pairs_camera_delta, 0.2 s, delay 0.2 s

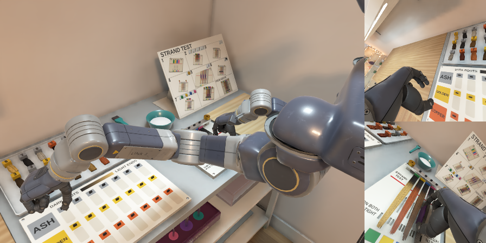R 153 69 1078, -3 83 55, -69 -42 59, 28, tips 15 16 124, 15 74 125, 6 45 63, -10 43 56, -22 42 50. L -293 190 645, -3 83 56, 100 3 0, 36, tips 16 -21 124, 24 -72 126, 6 -72 125, -10 -40 66, -22 -39 60. Base. Camera 692, 3 -83 -56

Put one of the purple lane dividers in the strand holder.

R: position x=+0 y=+1 z=+0 grip=+6 thumb thumb_x=+0 thumb_y=-5 thumb_z=+0 index index_x=+0 index_y=+5 index_z=+0 middle middle_x=+0 middle_y=+0 middle_z=+0 ring ring_x=+0 ring_y=+0 ring_z=+0 little little_x=+0 little_y=+0 little_z=+0 | L: position x=+0 y=+0 z=+0 grip=+1 thumb thumb_x=+0 thumb_y=+0 thumb_z=+0 index index_x=+0 index_y=+0 index_z=+0 middle middle_x=+0 middle_y=+0 middle_z=+0 ring ring_x=+0 ring_y=+0 ring_z=-1 little little_x=+1 little_y=-1 little_z=+0 | base forward=+0 left=+0 turn_left=+0.0
